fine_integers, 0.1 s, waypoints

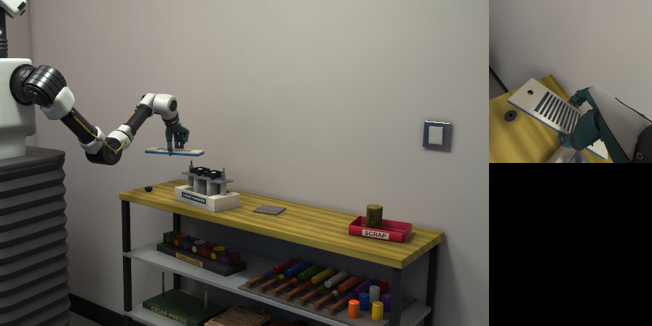R 626 -212 175, 2 0 -100, 98 20 2, 55, tips 15 12 124, 24 82 126, 6 82 125, -10 41 56, -22 41 51. Base. Camera -1234 -1573 567, 86 48 -19, 49 -87 2
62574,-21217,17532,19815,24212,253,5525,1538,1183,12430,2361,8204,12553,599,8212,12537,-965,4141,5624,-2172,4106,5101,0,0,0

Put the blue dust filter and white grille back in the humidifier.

59335,-31237,19800,22624,21667,143,4081,1693,3266,12126,2272,7051,12455,583,7250,12341,-1020,4248,5568,-2140,4111,5074,0,-26,1
